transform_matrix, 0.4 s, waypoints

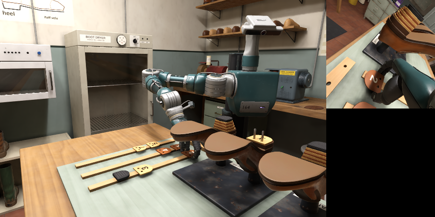R 332 -314 847, 1 1 -100, 81 59 1, 54, tips 15 11 124, 24 81 125, 7 81 125, -10 40 66, -21 39 59. Base. Camera 1098 -396 1208, -97 -3 -23, -3 100 1
matrix: -0.592 0.806 0.009 0.332 0.806 0.592 0.005 -0.314 -0.001 0.010 -1.000 0.847; gripper: 0.054; thumb: 0.015 0.011 0.124; index: 0.024 0.081 0.125; middle: 0.007 0.081 0.125; ring: -0.010 0.040 0.066; little: -0.021 0.039 0.059
base: 0.000 0.000 0.000

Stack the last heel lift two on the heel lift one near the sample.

matrix: -0.592 0.806 0.009 0.332 0.806 0.592 0.005 -0.314 -0.001 0.011 -1.000 0.847; gripper: 0.037; thumb: 0.016 0.027 0.123; index: 0.023 0.072 0.125; middle: 0.006 0.074 0.124; ring: -0.010 0.040 0.062; little: -0.020 0.039 0.056
